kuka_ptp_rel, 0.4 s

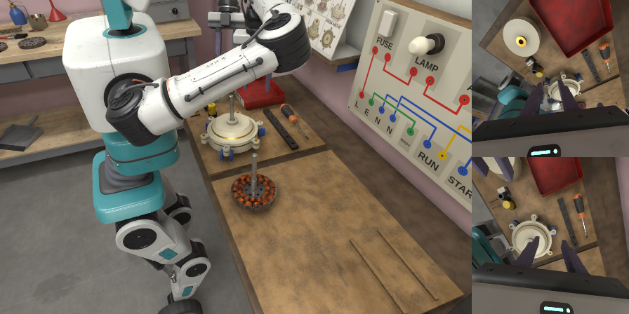R joints 113 13 -94 93 -68 90 20, 412 -1 196, 1 0 -100, 85 -52 1, 58. L joints 126 55 -116 106 134 -82 103, 375 185 195, -22 -36 -91, 86 -52 0, 40. Torso joints 361. Base. Camera 68 -761 649, 25 70 -67, 94 -35 -2

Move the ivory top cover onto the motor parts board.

R: PTP_REL {A1 5.10, A2 1.85, A3 1.51, A4 9.26, A5 4.93, A6 -1.15, A7 22.39}
L: PTP_REL {A1 -6.57, A2 -10.27, A3 -1.21, A4 -1.62, A5 -1.56, A6 11.02, A7 2.73}
